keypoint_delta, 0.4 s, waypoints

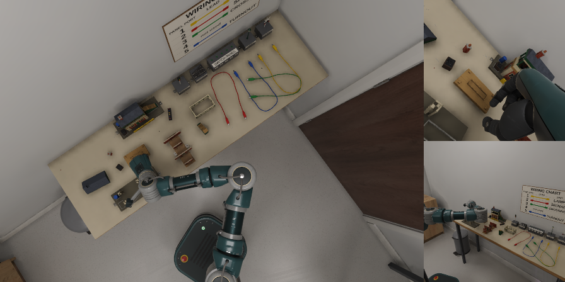R -286 1182 20, 5 99 10, -68 -4 73, 8, tips 15 30 124, 15 63 126, 6 43 74, -10 40 66, -22 39 60. Base. Camera 1277, 0 99 10, 100 0 0

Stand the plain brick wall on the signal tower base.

R623502613418489438423489453t500500500i500499500m500500500r500500500l500500500 B500500500
